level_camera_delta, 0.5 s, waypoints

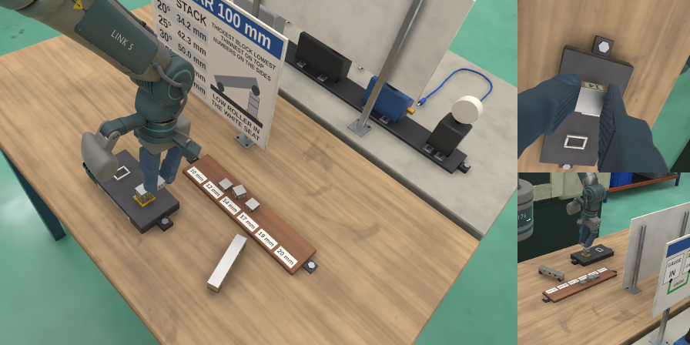R -132 635 455, -12 98 -14, -67 -18 -72, 23. Camera 742, 10 78 62, 99 -12 0

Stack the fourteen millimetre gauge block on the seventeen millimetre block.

R464520509500500501477
